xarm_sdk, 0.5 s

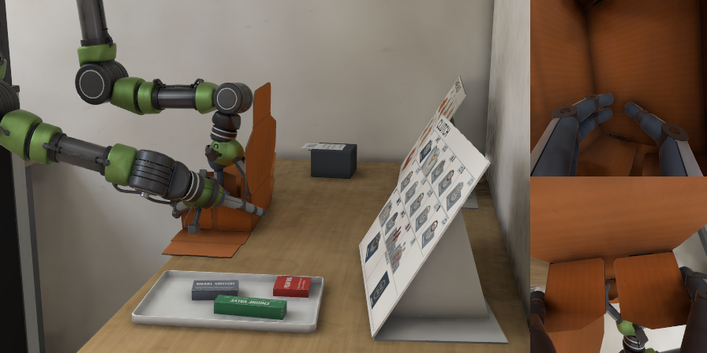R 453 -14 918, -2 83 -55, -100 -2 0, 126, tips 0 -101 128, 12 83 140, -12 92 135. L 474 132 906, 40 -22 -89, -88 17 -44, 15, tips 0 17 145, 12 -16 146, -12 -16 146. Base. Camera 904 -1537 1367, -21 95 -23, 98 22 -1
right.set_servo_cartesian([453.2, -14.4, 918.2, 179.6, 56.4, -89.3])
right.set_gripper_position(850)
right.move_thumb(0.0, -101.0, 128.3)
right.move_index(11.5, 83.2, 140.3)
right.move_middle(-11.5, 92.1, 134.9)
left.set_servo_cartesian([474.4, 131.7, 906.2, -153.9, -7.4, -104.5])
left.set_gripper_position(104)
left.move_thumb(0.0, 16.9, 145.3)
left.move_index(11.5, -15.5, 146.5)
left.move_middle(-11.5, -15.5, 146.3)
base.move(0.0, 0.0, 0.0)

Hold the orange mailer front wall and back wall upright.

right.set_servo_cartesian([454.2, -11.8, 919.1, 180.0, 56.1, -88.2])
right.move_thumb(0.0, -79.0, 142.3)
right.move_index(11.5, 59.7, 148.1)
right.move_middle(-11.5, 85.7, 140.3)
left.set_servo_cartesian([473.2, 130.7, 895.0, -153.8, -8.0, -104.5])
left.set_gripper_position(252)
left.move_thumb(0.0, 38.8, 149.5)
left.move_index(11.5, -15.9, 146.6)
left.move_middle(-11.5, -15.9, 146.4)
base.move(0.0, -0.1, 0.0)
